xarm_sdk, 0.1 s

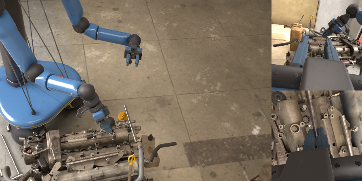R 716 -187 620, 58 0 -82, 59 -68 42, 9. L 595 179 704, 50 -85 16, -86 -51 0, 36. Camera 1312 -1046 2103, -32 58 -75, 82 56 8
right.set_servo_cartesian([715.7, -186.7, 619.5, 152.6, -23.2, 52.4])
right.set_gripper_position(79)
left.set_servo_cartesian([594.9, 178.5, 704.4, -0.3, -80.7, 120.9])
left.set_gripper_position(323)

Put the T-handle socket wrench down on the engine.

right.set_servo_cartesian([719.7, -210.8, 605.4, 151.0, -15.3, 51.0])
right.set_gripper_position(0)
left.set_servo_cartesian([594.6, 178.6, 704.6, -0.4, -80.7, 121.0])
